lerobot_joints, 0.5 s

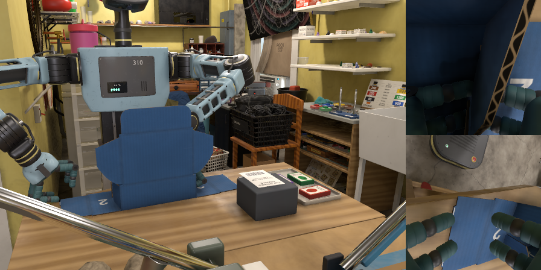R joints 89 63 -111 93 -57 67 88, 431 -238 914, -20 50 -84, -27 80 54, 37, tips 19 -27 111, 19 27 111, -19 26 111, -19 -27 111. L joints 90 27 -115 93 -91 66 158, 462 94 871, 0 0 -100, -3 100 0, 0, tips 19 7 105, 19 -6 105, -19 -6 105, -19 6 105. Torso joints 738. Base. Camera 1384 -198 1290, -91 34 -24, 36 93 -1
{"right_j1.pos": 88.8, "right_j2.pos": 62.8, "right_j3.pos": -110.9, "right_j4.pos": 93.2, "right_j5.pos": -56.6, "right_j6.pos": 66.8, "right_j7.pos": 88.1, "right_grip.pos": 33, "right_thumb_x.pos": 18.6, "right_thumb_y.pos": -26.9, "right_thumb_z.pos": 111.5, "right_index_x.pos": 18.6, "right_index_y.pos": 26.5, "right_index_z.pos": 111.0, "right_middle_x.pos": -18.6, "right_middle_y.pos": 26.5, "right_middle_z.pos": 111.3, "right_ring_x.pos": -18.6, "right_ring_y.pos": -26.6, "right_ring_z.pos": 111.4, "left_j1.pos": 90.5, "left_j2.pos": 26.9, "left_j3.pos": -114.6, "left_j4.pos": 93.3, "left_j5.pos": -91.1, "left_j6.pos": 65.7, "left_j7.pos": 158.3, "left_grip.pos": 0, "left_thumb_x.pos": 18.6, "left_thumb_y.pos": 6.6, "left_thumb_z.pos": 104.9, "left_index_x.pos": 18.6, "left_index_y.pos": -5.6, "left_index_z.pos": 105.0, "left_middle_x.pos": -18.6, "left_middle_y.pos": -6.0, "left_middle_z.pos": 104.9, "left_ring_x.pos": -18.6, "left_ring_y.pos": 6.2, "left_ring_z.pos": 104.9, "t1.pos": 738.4, "forward.pos": 0.0, "left.pos": 0.0, "turn_left.pos": 0.0}

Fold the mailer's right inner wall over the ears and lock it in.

{"right_j1.pos": 87.3, "right_j2.pos": 61.4, "right_j3.pos": -111.2, "right_j4.pos": 91.7, "right_j5.pos": -56.7, "right_j6.pos": 65.6, "right_j7.pos": 87.4, "right_grip.pos": 33, "right_thumb_x.pos": 18.6, "right_thumb_y.pos": -26.4, "right_thumb_z.pos": 111.1, "right_index_x.pos": 18.6, "right_index_y.pos": 26.9, "right_index_z.pos": 111.1, "right_middle_x.pos": -18.6, "right_middle_y.pos": 26.8, "right_middle_z.pos": 111.3, "right_ring_x.pos": -18.6, "right_ring_y.pos": -26.5, "right_ring_z.pos": 111.2, "left_j1.pos": 89.4, "left_j2.pos": 26.1, "left_j3.pos": -115.0, "left_j4.pos": 91.8, "left_j5.pos": -91.2, "left_j6.pos": 65.2, "left_j7.pos": 157.7, "left_grip.pos": 0, "left_thumb_x.pos": 18.7, "left_thumb_y.pos": -5.4, "left_thumb_z.pos": 95.7, "left_index_x.pos": 18.6, "left_index_y.pos": 12.5, "left_index_z.pos": 88.8, "left_middle_x.pos": -18.6, "left_middle_y.pos": 11.8, "left_middle_z.pos": 88.6, "left_ring_x.pos": -18.6, "left_ring_y.pos": -11.9, "left_ring_z.pos": 88.7, "t1.pos": 737.6, "forward.pos": 0.0, "left.pos": -0.1, "turn_left.pos": 0.0}
